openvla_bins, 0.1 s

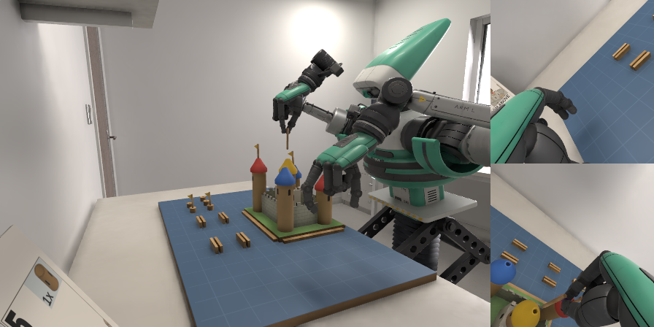R 116 -100 844, -9 97 22, -96 -3 -29, 0, tips 15 39 124, 17 51 125, 7 43 69, -10 41 61, -22 39 56. L 168 75 558, 3 99 17, 98 -6 18, 70, tips 15 -4 124, 24 -89 125, 6 -90 126, -10 -40 66, -22 -39 60. Base. Camera 347, -3 -98 -18

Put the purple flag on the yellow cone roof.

129 132 129 127 128 128 0 128 128 128 128 128 128 128 128 128 128 128 128 128 128 128 128 128 128 128 128 128 189 128 128 128 128 128 128 128 128 128 128 128 128 128 128 128 128 128 128
